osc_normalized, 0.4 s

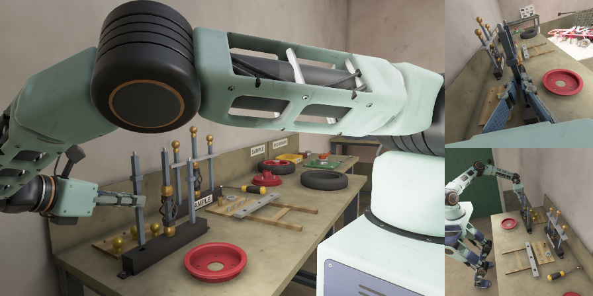R 531 191 162, 19 -92 -34, -98 -20 1, 11. Base. Camera -63 459 369, 73 -67 -15, -68 -74 -3

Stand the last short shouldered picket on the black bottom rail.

[0.001, 0.004, -0.061, 0.000, 0.000, 0.000, 1.00, 0.000, 0.000, 0.000]
